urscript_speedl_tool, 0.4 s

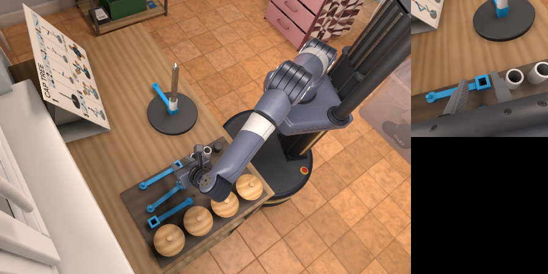R 41 914 406, -40 70 60, 83 -1 56, 41. Base. Camera 1005, 12 87 48, 99 -13 0

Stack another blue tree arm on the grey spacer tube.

speedl(in_tool([-0.046, -0.004, 0.097, 0.02, -0.01, -0.01]), a=5)
rq_move(159)
set_base([0.000, 0.000, 0.000])
